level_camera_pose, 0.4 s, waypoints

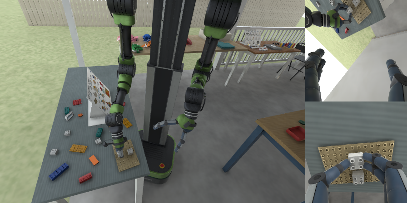R -135 833 480, 0 100 0, -40 0 92, 25, tips 0 -20 144, 12 22 146, -12 22 146. L 112 572 415, -69 66 -30, 71 54 -46, 126, tips 0 75 145, 12 -74 147, -12 -74 147. Base. Camera 879, 5 65 76, 100 -8 0
R466708370500600500460500592025t500500500i500500500m500500500 L528643354431566470571554454126t500500500i500500500m500500500 B500500500

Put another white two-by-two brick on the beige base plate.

R466711370498600504460495592010t500529486i500474489m500474489
